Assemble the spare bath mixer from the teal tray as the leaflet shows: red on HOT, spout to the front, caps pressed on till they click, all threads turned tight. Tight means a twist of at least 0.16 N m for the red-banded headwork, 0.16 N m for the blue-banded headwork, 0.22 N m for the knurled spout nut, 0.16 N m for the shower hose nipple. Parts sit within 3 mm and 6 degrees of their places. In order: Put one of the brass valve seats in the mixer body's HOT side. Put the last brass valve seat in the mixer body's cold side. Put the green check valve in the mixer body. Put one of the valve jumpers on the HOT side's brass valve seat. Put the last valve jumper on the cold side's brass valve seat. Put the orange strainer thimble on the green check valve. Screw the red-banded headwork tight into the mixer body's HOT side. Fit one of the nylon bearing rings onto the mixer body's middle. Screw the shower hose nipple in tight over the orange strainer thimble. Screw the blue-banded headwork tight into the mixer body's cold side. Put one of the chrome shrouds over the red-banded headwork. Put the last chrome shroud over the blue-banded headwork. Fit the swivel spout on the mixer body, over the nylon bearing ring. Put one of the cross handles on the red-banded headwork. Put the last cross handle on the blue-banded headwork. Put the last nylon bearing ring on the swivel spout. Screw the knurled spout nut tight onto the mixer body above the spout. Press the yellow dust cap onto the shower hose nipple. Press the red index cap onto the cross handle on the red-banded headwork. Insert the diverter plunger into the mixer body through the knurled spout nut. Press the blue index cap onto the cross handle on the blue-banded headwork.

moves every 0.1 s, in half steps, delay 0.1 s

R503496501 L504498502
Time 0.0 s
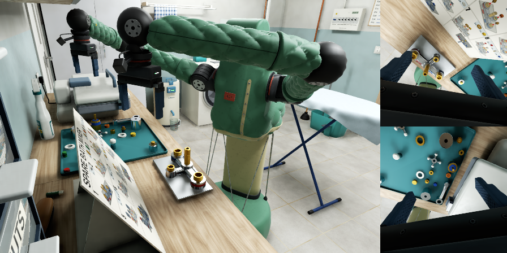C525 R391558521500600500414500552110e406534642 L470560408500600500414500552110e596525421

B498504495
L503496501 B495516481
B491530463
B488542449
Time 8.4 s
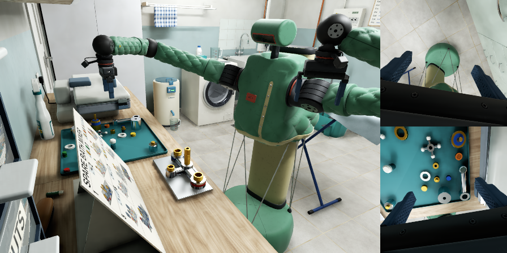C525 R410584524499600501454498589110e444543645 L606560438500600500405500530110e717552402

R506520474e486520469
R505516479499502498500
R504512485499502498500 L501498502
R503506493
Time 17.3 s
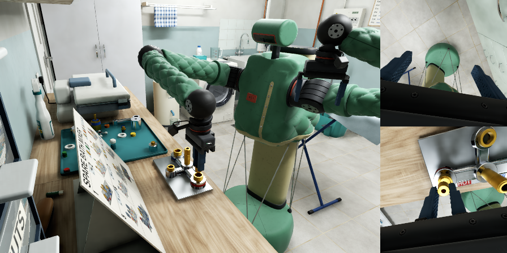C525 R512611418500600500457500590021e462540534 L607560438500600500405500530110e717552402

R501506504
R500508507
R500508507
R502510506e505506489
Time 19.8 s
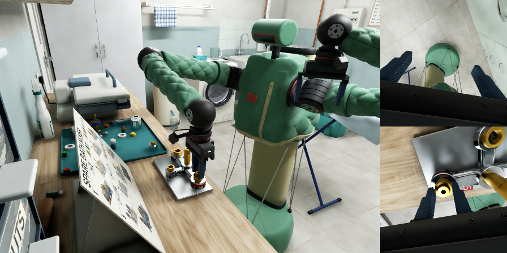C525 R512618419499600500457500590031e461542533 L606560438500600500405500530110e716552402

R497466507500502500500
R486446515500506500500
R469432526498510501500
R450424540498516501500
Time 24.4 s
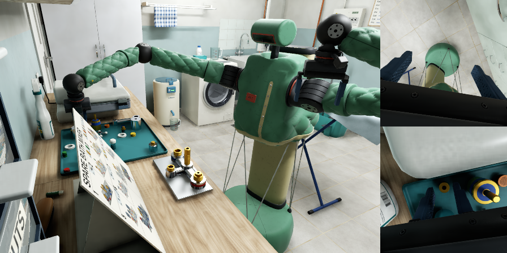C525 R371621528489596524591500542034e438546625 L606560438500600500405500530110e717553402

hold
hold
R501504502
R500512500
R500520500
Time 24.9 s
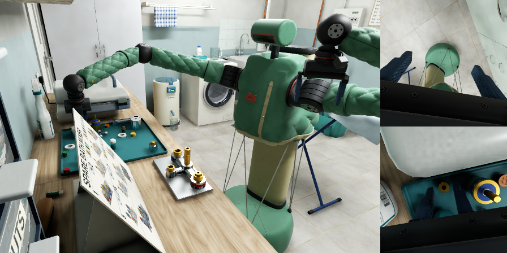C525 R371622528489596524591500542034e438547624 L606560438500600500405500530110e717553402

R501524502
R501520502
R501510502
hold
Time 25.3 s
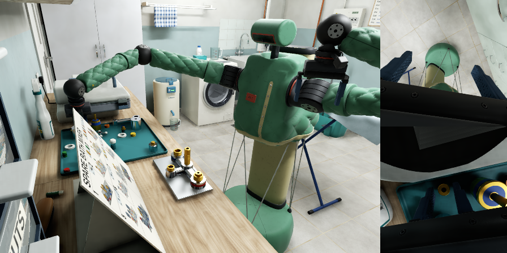C525 R370627528489596524591500542034e438549624 L606560438500600500405500530110e717553402

hold
R501496502500500500466
R501498502
hold
hold
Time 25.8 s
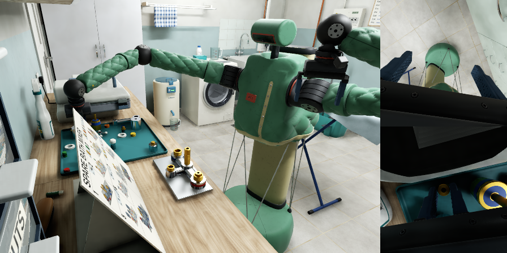C525 R370627528489596524591500542021e438549624 L606560438500600500405500530110e717553402

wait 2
R504486502
R507470500e501488487
R517448493498494501500e504474488
R532432483501488502500e506474491
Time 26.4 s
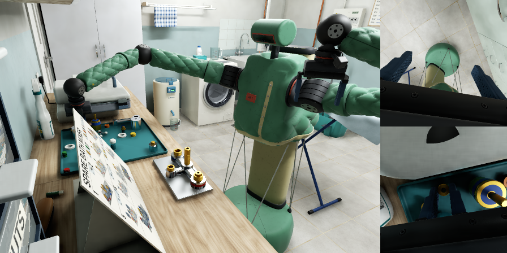C525 R371623528489596524590500543021e438545625 L606560438500600500405500530110e717553402

R551428472501482502500e506474491
R569432462500476500500e505474489
R578444458499472498500e505474487
R583454455502468499500
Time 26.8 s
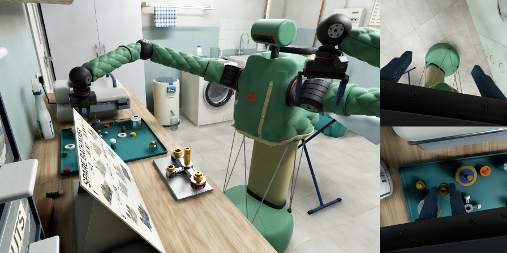C525 R383609521484596522583501556021e440539626 L606560438500600500405500530110e717552402

R586462452502468499500
R586466452499470498500
R589470450499466498500
R589476453500466500500e503480469
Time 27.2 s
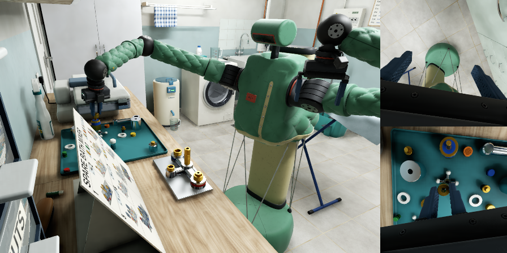C525 R402601510480596518567500574021e441535623 L606560438500600500405500530110e717553402

R592478451500468500500e504476463
R592480451500468500500
R593484448499466498500
R591488449499466498500
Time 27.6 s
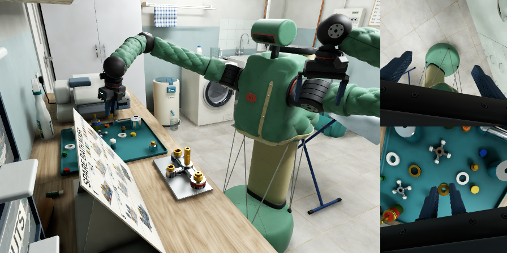C525 R422597499475596512546500589021e442530618 L607560438500600500405500530110e717553402

R589490450499466498500e502486450
R591492452500466500500e503484449
R594494449500466500500e503488442
R591500452499468498500e503494442
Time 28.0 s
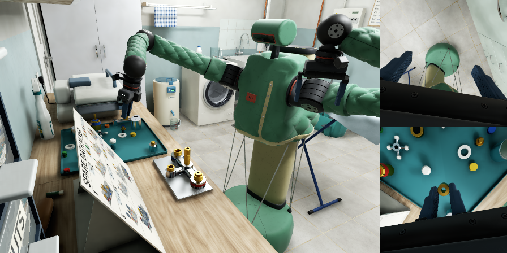C525 R442595487473596506521500598021e443527608 L607560438500600500405500530110e717552402

R592502451499466498500e504494439
R589502450500466500500e505496433
R591506452500468500500e505498431
R591512452499468498500e507500429
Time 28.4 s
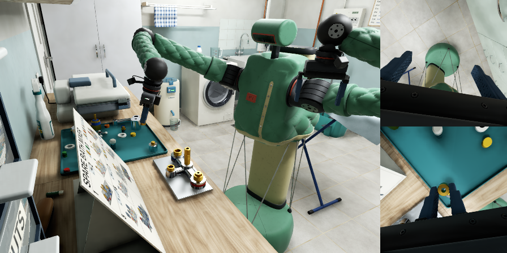C525 R462596476472596499496500600021e445524596 L607560438500600500405500530110e717552402

R592516451499466498500e508504427
R588522451500466500500e508510424
R585532453500468500500e508514424
R575538460499474498500e507518429
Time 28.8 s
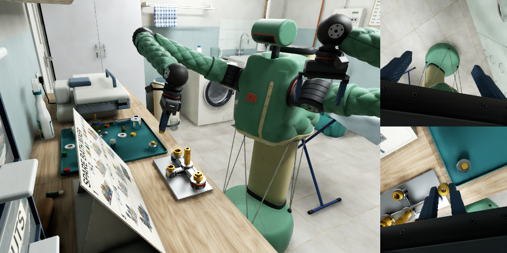C525 R482601465474596493471499596021e447525581 L607560438500600500405500530110e717552402

R557542473499480498500
R539542483500486500500
R519534492500492500500
R507520500
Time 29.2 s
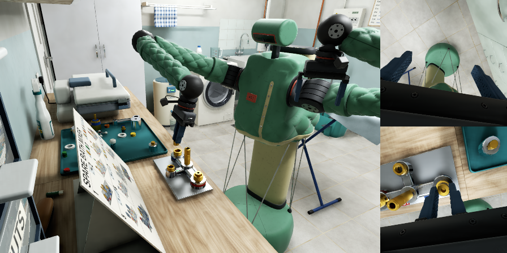C525 R493611459475596489458499591021e448528572 L606560438500600500405500530110e717552402

R502508503
hold
hold
hold
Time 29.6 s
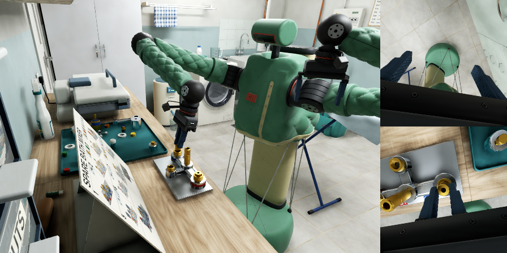C525 R494613458475596489458499591021e447529572 L607560438500600500405500530110e717552402

hold
hold
R498496504
hold
R498498504
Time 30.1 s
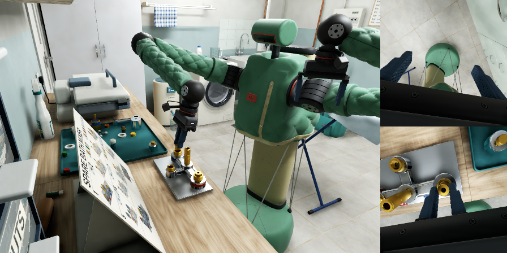C525 R493613459475596489458499591021e447529572 L607560438500600500405500530110e717552402

hold
hold
hold
R501500502
R501504502
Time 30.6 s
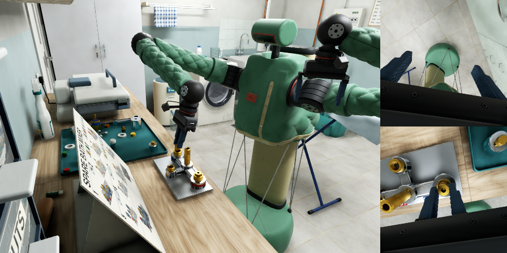C525 R493613458475596489458499591021e447529572 L607560438500600500405500530110e717552402

R502506503
R501506504
R499504503
R499502503
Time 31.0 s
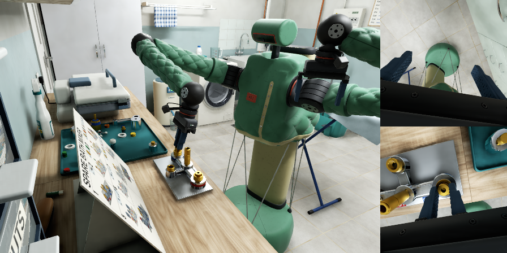C525 R493615459475596489458499591021e447530572 L607560438500600500405500530110e717552402

R501500502
hold
hold
hold
R499502503
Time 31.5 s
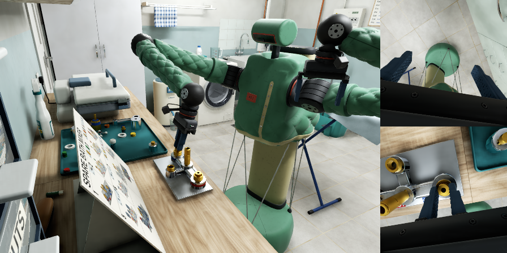C525 R493616458475596489458499591021e447531571 L607560438500600500405500530110e717552402

R499506503
R501504504
R501502504
R499500503
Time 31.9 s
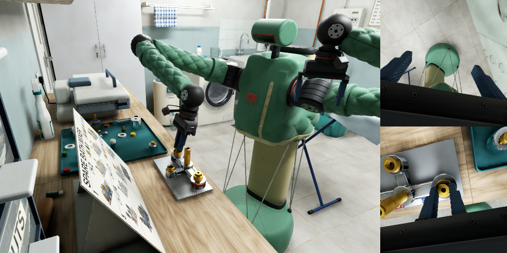C525 R493617459475596489458500591021e447531571 L606560438500600500405500530110e717552402

R499498503499500498510
hold
hold
hold
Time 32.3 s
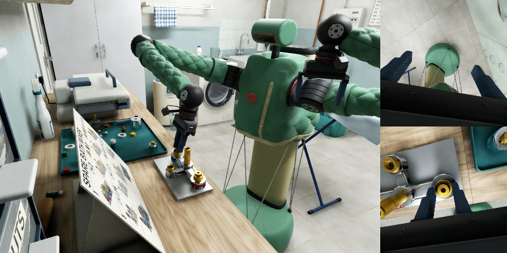C525 R493617459476596489458500591031e446532572 L607560438500600500405500530110e717552402

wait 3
R498484501
R492470503e506488501
R472452505
R449440507501500497497
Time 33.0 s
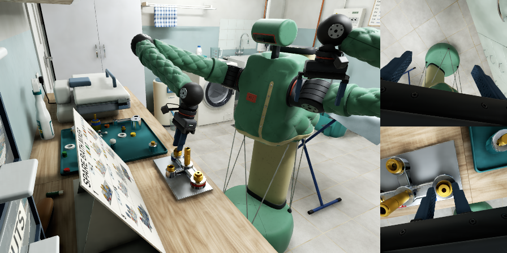C525 R492613459476596489458500591031e447529574 L606560437500600500405500530110e717552402

R424440506502500496500
R406452509503500493500
R396464509503500493500e488512535
R394474508503500493500e489514527
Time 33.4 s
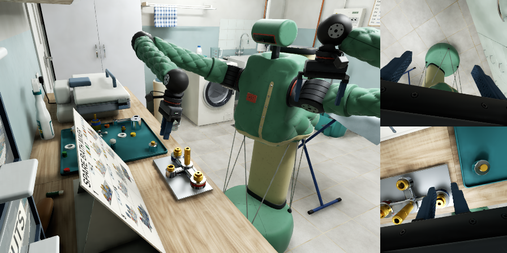C525 R474602460480598490458500591028e444529585 L606560438500600500405500530110e717552402

R394478508504500495500
R395484510504500495500
R392488509503500493500
R394494508501500494500
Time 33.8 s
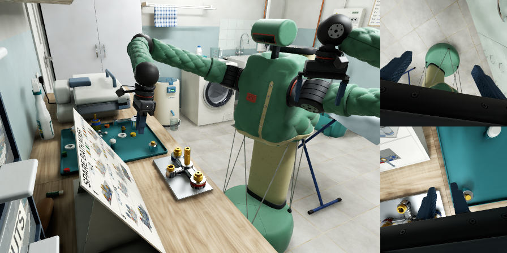C525 R451599461485599493458500591028e442533590 L607560437500600500405500530110e717552402

R392498509502500496500e493522497
R393500511504500495500e495520489
R395502510503500493500e494524485
R392508509503500493500
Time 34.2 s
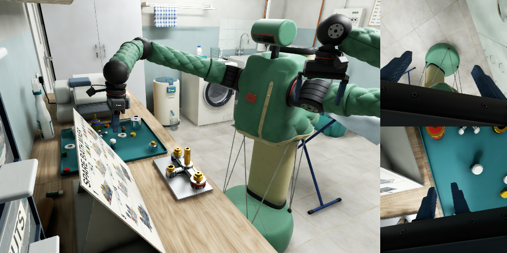C525 R427599462490599495457500591028e440538591 L606560438500600500405500530110e717552402

R392514509502500496500
R396518509502500496500
R395524510504500495500
R398530507502500496500
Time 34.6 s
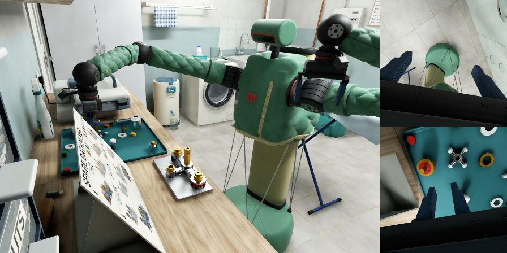C525 R404603463495600498457500590028e439544587 L606560438500600500405500530110e717552402

R405540507502500496500
R415546508502500496500
R436552506501500497500e502540447
R457550505
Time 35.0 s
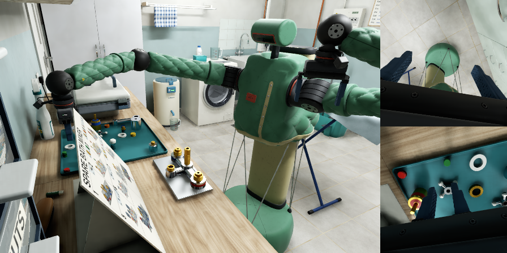C525 R384612464500600500457500590028e439552579 L606560438500600500405500530110e717552402

R479538505500500500500
R494524502
R500510500
R501500502
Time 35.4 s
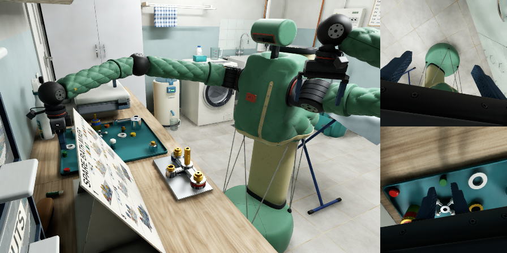C525 R379620464500600500457500590028e439555577 L607560438500600500405500530110e717552402

hold
hold
R499506503
R499516503
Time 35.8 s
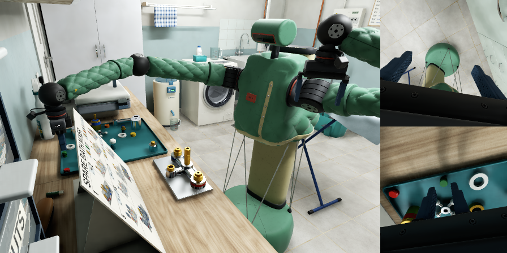C525 R379621464500600500457500590028e439555577 L607560438500600500405500530110e717552402

R499522503
R499524503
R501520504
R501512504
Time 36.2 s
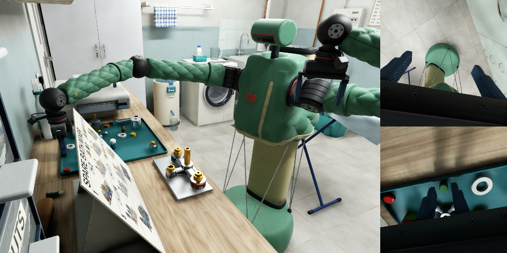C525 R379626464500600500457500590028e438558577 L606560438500600500405500530110e717552402

hold
hold
R501498502500500500472
hold
hold
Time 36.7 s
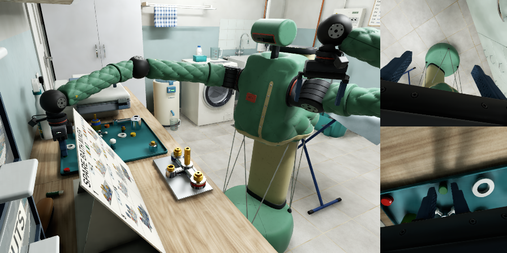C525 R379627464500600500457500590027e438558577 L607560438500600500405500530110e717552402

hold
hold
hold
R501484504
R502466503
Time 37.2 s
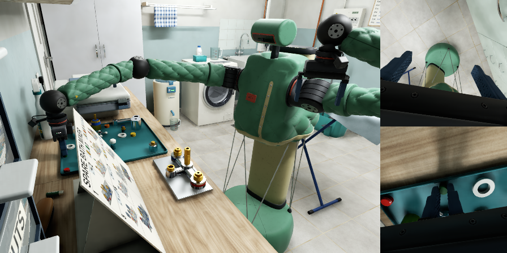C525 R379627464500600500457500590015e438558577 L606560438500600500405500530110e717552402

R514442503
R529424504
R548418506e507458503
R566418503e507458510
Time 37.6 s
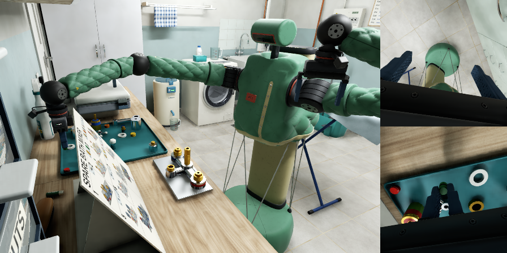C525 R383614464500600500457500590015e439550580 L606560438500600500405500530110e717553402

R582428502
R592440499
R597454496
R599462492
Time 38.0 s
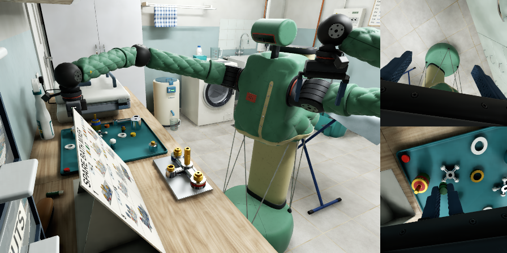C525 R402599464499600500457500590015e440542587 L607560438500600500405500530110e717552402

R604470489e508480490
R605476483e509480484
R606484480e507486475
R604486479e508488470
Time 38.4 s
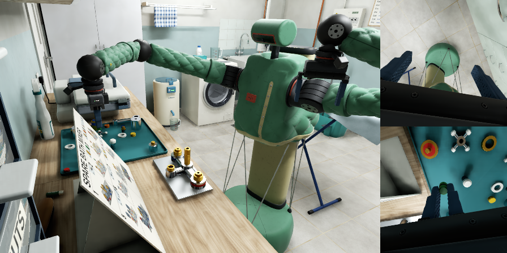C525 R424594461499600500457500590015e441536587 L607560438500600500405500530110e717552402

R604494474e510492462
R605498469e511494453
R600502465e512496448
R600504462e513496442
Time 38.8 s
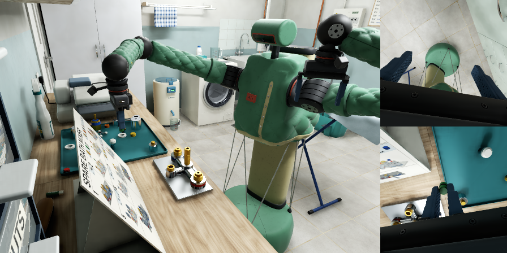C525 R447593454500600500457500590015e444533580 L607560437500600500405500530110e717552402

R601510459e516498435
R595516458
R593524455
R586530452
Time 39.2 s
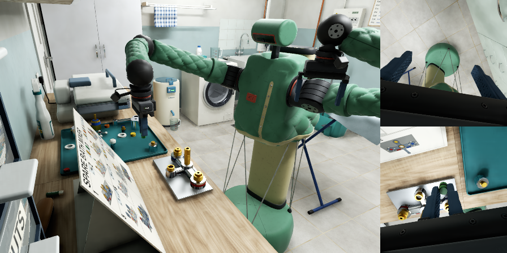C525 R468597445500600500457500590015e447532568 L607560438500600500405500530110e717552402

R580540454e521518422
R571548458e522518426
R553550468
R532548480
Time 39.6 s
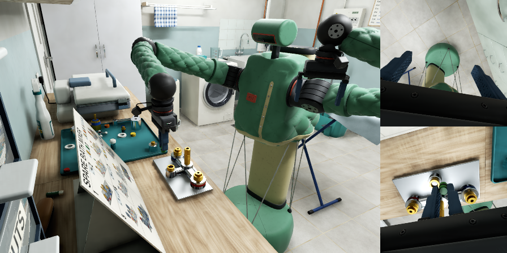C525 R485607434500600500457500590015e452535555 L607560437500600500405500530110e717552402

R516536491
R504520499
R502508503
hold
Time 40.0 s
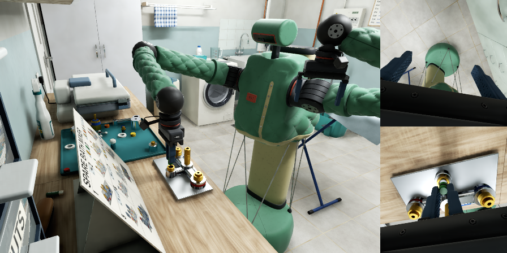C525 R488614432500600500457500590015e452538552 L606560438500600500405500530110e717552402

hold
hold
R501502502
R501506502
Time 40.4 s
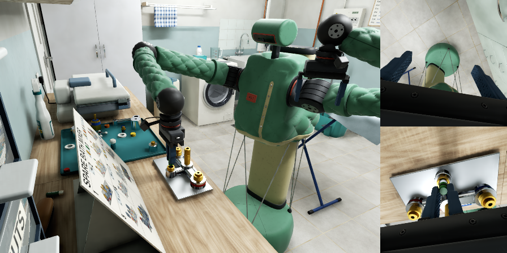C525 R488614432500600500457500590015e452539552 L607560438500600500405500530110e717552402

R501506502
R499504503
R499504503
R499504503
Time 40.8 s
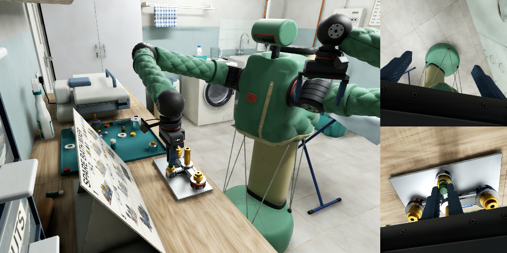C525 R488616432500600500457500590015e451540552 L607560438500600500405500530110e717552402

hold
hold
hold
R501502504
R501508504
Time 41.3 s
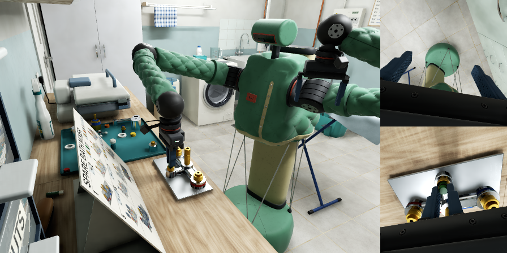C525 R488617432500600500457500590015e451540552 L607560438500600500405500530110e717552402

R499508503
R501504502
R501500502
R499498503500500500510
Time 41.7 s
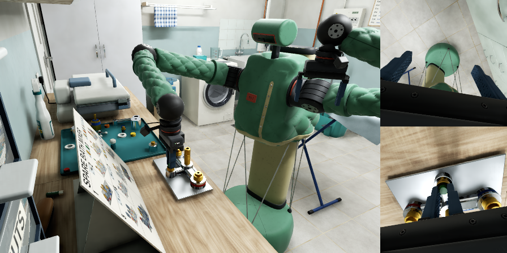C525 R488619432500600500457500590015e451541551 L606560438500600500405500530110e717552402

hold
hold
hold
hold
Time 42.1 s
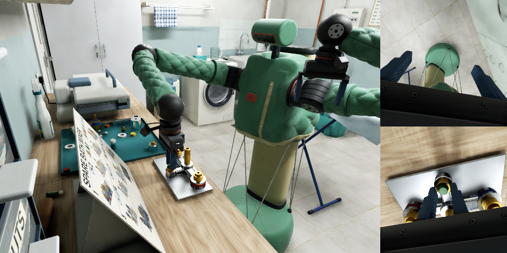C525 R488619432500600500457500590025e451541551 L606560438500600500405500530110e717552402

hold
R501486504
R499470506
R494446512e505478504
R487430524
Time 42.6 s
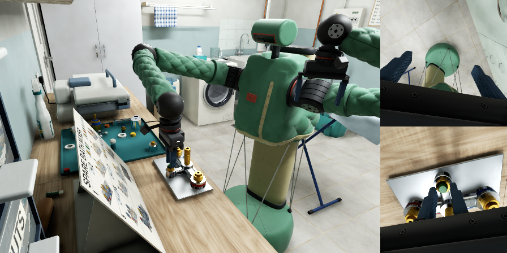C525 R488615432500600500457500590025e451538553 L606560437500600500405500530110e717552402

R475422542
R461428559500500500510
R451442570e483484563
R447456578e481488571
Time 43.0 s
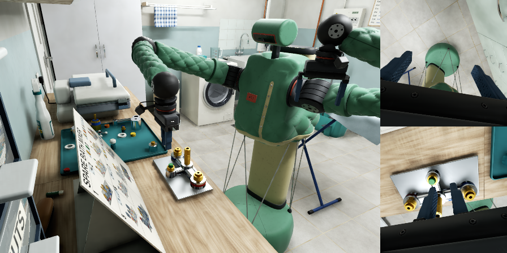C525 R481600442500600500457500590034e448531567 L607560438500600500405500530110e717552402

R445468582e479498575
R444476585e480504577
R443486586e481508579
R440492588
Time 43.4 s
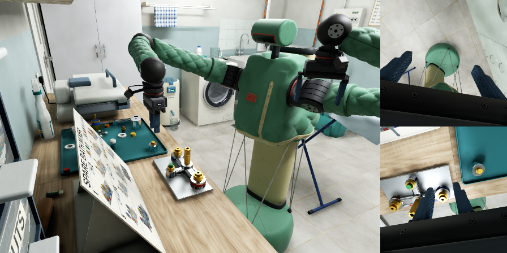C525 R469594459500600500457500590035e444531586 L607560438500600500405500530110e717552402

R440496588
R443502586e488520577
R443508586e491518575
R443510586e492524576
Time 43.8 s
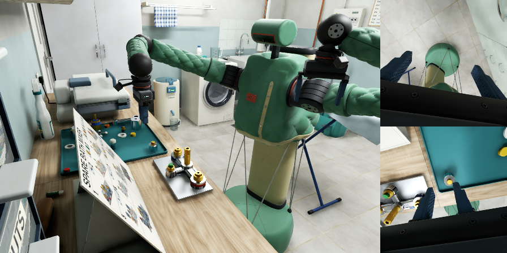C525 R456594478500600500457500590035e441534607 L606560438500600500405500530110e717552402

R444514588e494528575
R443518586e497528573
R443522583e499530572
R443526583e500534570
